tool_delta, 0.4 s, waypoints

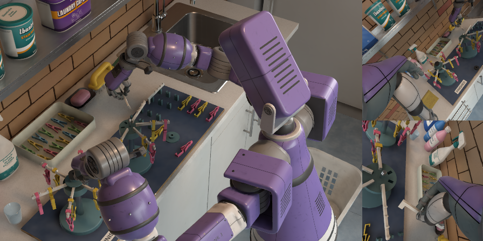R -191 1243 1468, 14 94 32, -89 26 -36, 2, tips 15 38 124, 23 55 125, 6 55 125, -10 43 56. L -197 1028 874, 0 100 0, 62 0 -78, 90, tips 15 6 124, 23 -99 125, 6 -99 125, -10 -40 66. Base. Camera 1477, 1 68 73, 100 -1 0

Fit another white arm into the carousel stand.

R550539464504490473498t500511496i499495498m500495497r500501500 L500500500500500500501t500500500i500500500m500500501r500500500 B500500500
